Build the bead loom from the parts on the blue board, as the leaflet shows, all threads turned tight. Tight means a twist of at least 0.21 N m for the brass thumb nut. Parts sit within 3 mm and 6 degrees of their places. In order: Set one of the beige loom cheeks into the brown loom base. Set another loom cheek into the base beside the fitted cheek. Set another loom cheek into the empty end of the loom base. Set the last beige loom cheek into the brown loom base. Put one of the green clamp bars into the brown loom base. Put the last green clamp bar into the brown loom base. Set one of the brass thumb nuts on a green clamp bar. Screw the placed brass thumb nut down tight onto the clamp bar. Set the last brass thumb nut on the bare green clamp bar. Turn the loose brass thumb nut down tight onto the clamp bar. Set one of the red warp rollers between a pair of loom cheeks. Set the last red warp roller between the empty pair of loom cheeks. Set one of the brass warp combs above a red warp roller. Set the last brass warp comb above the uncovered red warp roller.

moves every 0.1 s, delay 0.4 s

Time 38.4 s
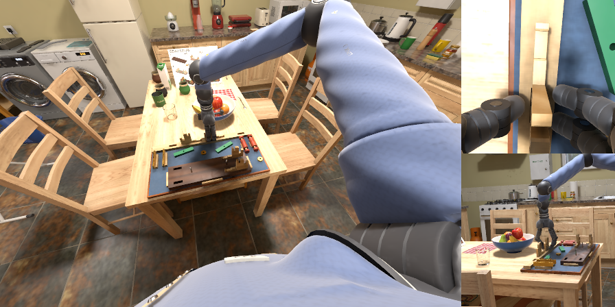C549 R470652416500600497524497403024t500476677i515523678m485523678e563520384

Rt500502500i500495500m500494500
Rt500504499i500497499m500497499
Rt500511495i500492496m500492496
Rt500518491i500487494m500488494
Rt500520491i500486494m500486494
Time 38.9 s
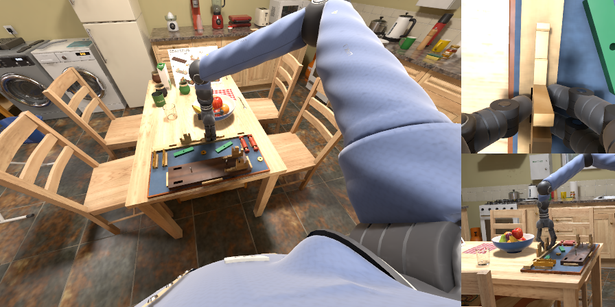C549 R470652416500600497524497403010t500483677i515516678m485516679e563520384

Rt500519491i500486494
Rm500486494
hold
hold
R499493499
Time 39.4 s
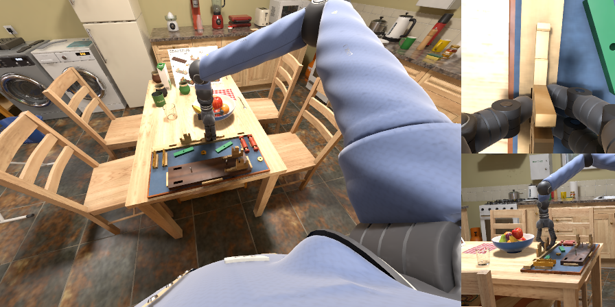C549 R470652416500600497524497403006t500485676i515514678m485514678e563520384

R499488499
R499483499
R499479497
R496476490
R491477480
R485485465e494492498
R480493453499500500500e490495499
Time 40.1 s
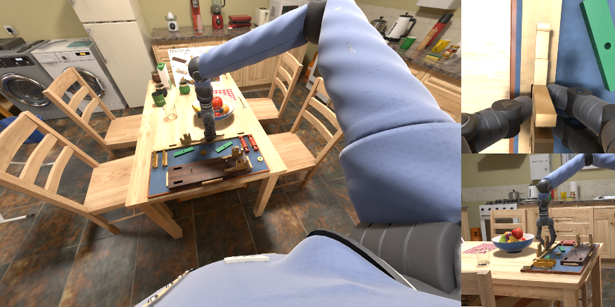C549 R470648416500600497524497403006t500485676i515514678m485514678e563517384

R477497447
R477498446
R477500446
R477499446
R477499447499500499500e475502501
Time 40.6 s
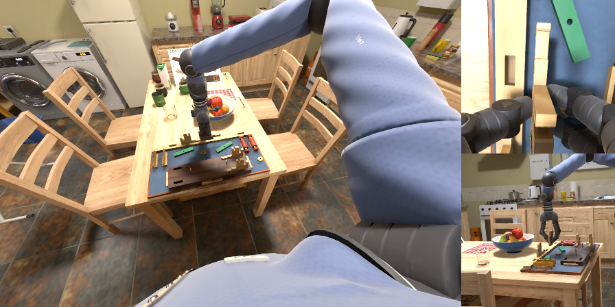C549 R465640402500600497524497403006t500485676i515514678m485514678e562511382

R477499446e472500500
R477499446498500500500e472502499
R478499447
R479501448
R480503453
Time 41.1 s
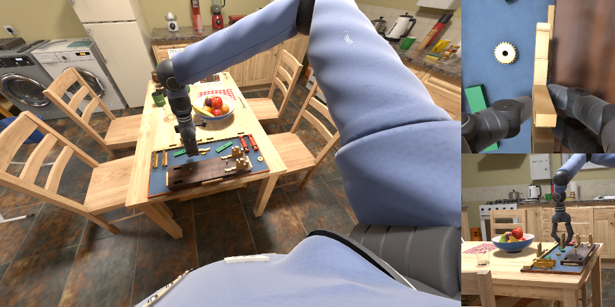C549 R452640374501600497523497403006t500485676i515514678m485514678e551512383

R487510468
R493515484
R498512495
hold
R500499499
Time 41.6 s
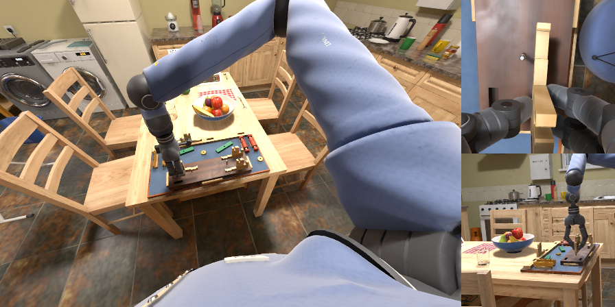C549 R441641347501600496523496403006t500485676i515514678m485514678e535514382

hold
hold
hold
R500501500500499499500e497499499
R500503500
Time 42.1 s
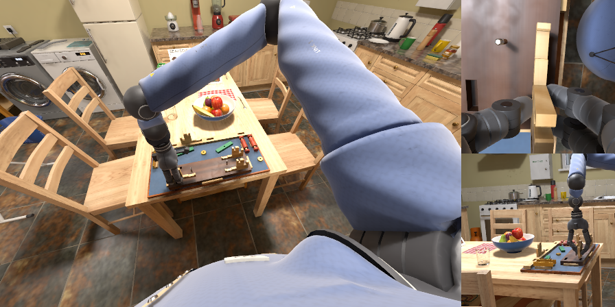C549 R439646343501600495523495403006t500485676i515514678m485514678e531517382

R499503499499499499500
R499503499
R500503499
R500504499501500500500
R499505499
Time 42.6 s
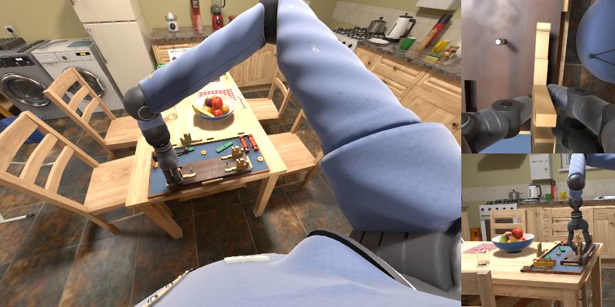C549 R439647343501600495524495403006t500485676i515514678m485514678e530517382

R499506498
R499506499
R499505499
hold
hold
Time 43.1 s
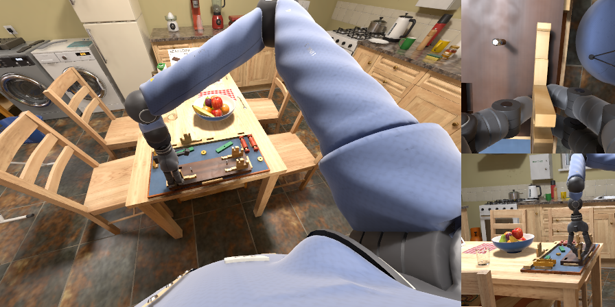C549 R439649343502600495525494403006t500485676i515514678m485514678e530519383

R500500499
hold
Rt500514494i500489496m500489496
Rt500505499i500496499m500496499
Rt500499500i500501500m500501500
R499500499t500498500i500502500m500502500
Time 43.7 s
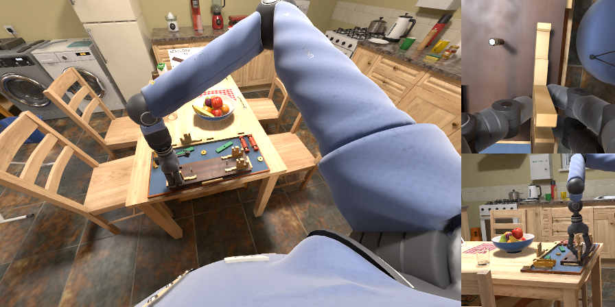C549 R439651343502600495525494403008t500485677i515515678m485515678e529521383

Rt500497500i500503500m500503500
Rt500496500i500504500m500504500
Rt500493500i500505500m500506500
Rt500492500m500504500
Rt500493500
Rt500495501
R500497499
R500485499
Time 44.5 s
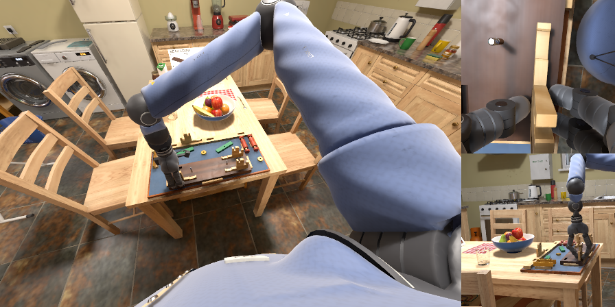C549 R439651343502600495525495403019t500479676i515520678m485520678e529521383

R499470499i500502500m500502500
R499456499t500501500e510470494
R500449501e513465492
R499451508e514468492
R498459519t500501500e513476493
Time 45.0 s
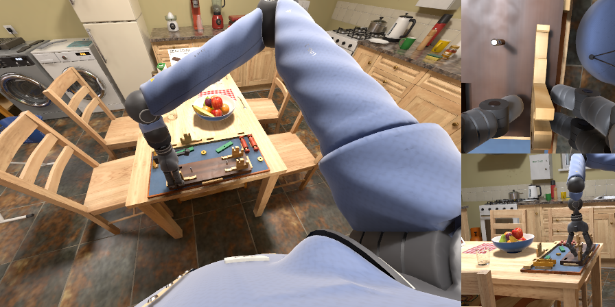C549 R439647343502600495525495403026t500473677i515522678m485522678e530519383

R498476535e513487497
R498492549e512498501
R498500556500501500500e509503502
R497500556e506503502
R497499555502500500500e502502501
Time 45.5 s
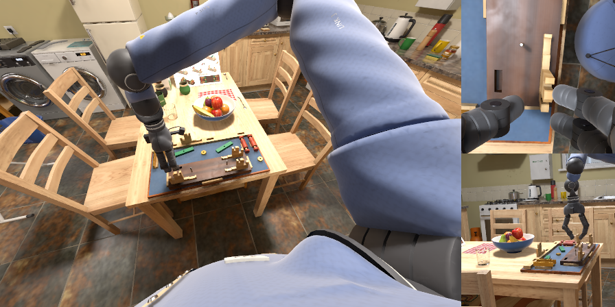C549 R439624350502600495525495403026t500475677i515523678m485523678e536503379

R497499555e499503501
R498499555e497504501
R497500555e494505501
R497506553e491509502
R497513546502501501500e489514504
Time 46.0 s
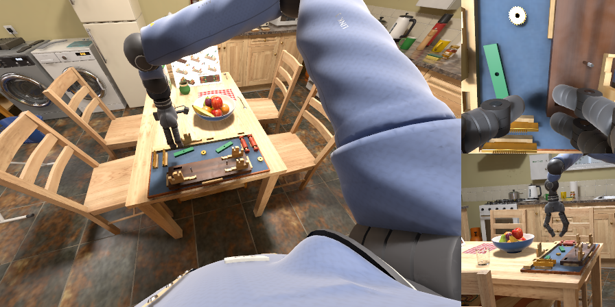C549 R438623379502600495524494403026t500475677i515523678m485523678e540502379

R498522528e492517505
R499525510502500500500
R500517500
hold
hold
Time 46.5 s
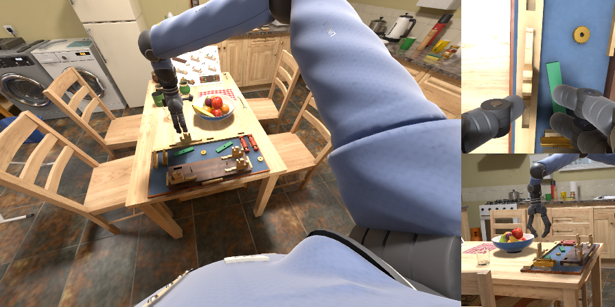C549 R438627407501600495523495403026t500475677i515523678m485523678e537506379

hold
R499506499
R499514499501500501500
R499522499
R500525499
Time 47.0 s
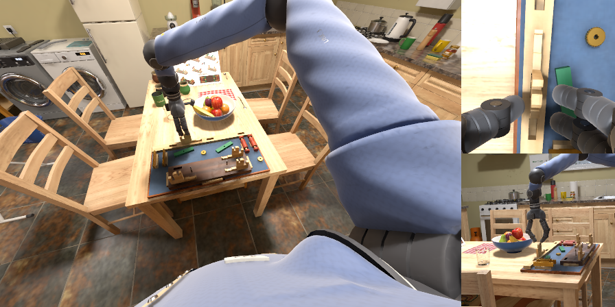C549 R438633408501600496524496403026t500475677i515523678m485523678e535510381

R500527498
R499525499
R499520499
R500513498
R500507498
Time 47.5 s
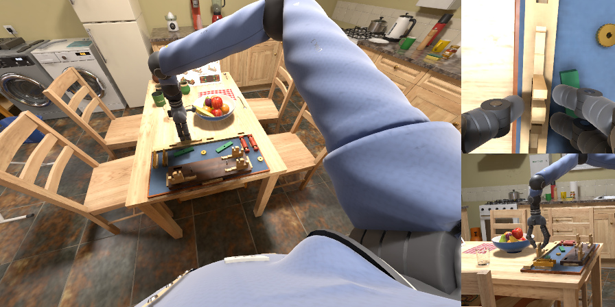C549 R438643408500600497524497403026t500475677i515523678m485523678e535515382

hold
hold
R499499499t500505500i500495500m500495500
Ri500494500
Rt500506500m500495500
